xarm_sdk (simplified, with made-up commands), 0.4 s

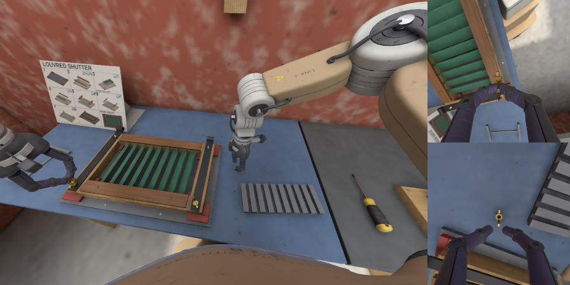R 384 -125 51, 0 0 -100, -99 -14 0, 16, tips 0 -18 146, 0 14 146. L 306 361 186, 4 -3 -100, -87 50 -5, 0, tips 0 7 145, 0 -7 146. Base. Camera 98 -6 529, 64 -7 -76, -10 -99 0
right.set_servo_cartesian([384.0, -125.5, 51.3, 179.9, 0.0, -82.2])
right.set_gripper_position(107)
right.move_thumb(0.0, -18.4, 145.7)
right.move_index(0.0, 14.1, 146.0)
left.set_servo_cartesian([306.3, 361.1, 186.5, -177.1, -0.4, -119.9])
left.set_gripper_position(0)
left.move_thumb(0.0, 6.9, 144.9)
left.move_index(0.0, -7.0, 145.8)
base.move(0.0, 0.0, 0.0)

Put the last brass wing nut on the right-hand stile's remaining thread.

right.set_servo_cartesian([384.9, -125.7, 23.5, 180.0, 0.0, -82.4])
right.set_gripper_position(47)
right.move_thumb(0.0, -11.9, 145.9)
right.move_index(0.0, 10.5, 146.1)
left.set_servo_cartesian([306.0, 360.8, 186.7, -177.1, -0.3, -119.9])
left.move_thumb(0.0, -14.4, 132.2)
left.move_index(0.0, 25.7, 124.5)
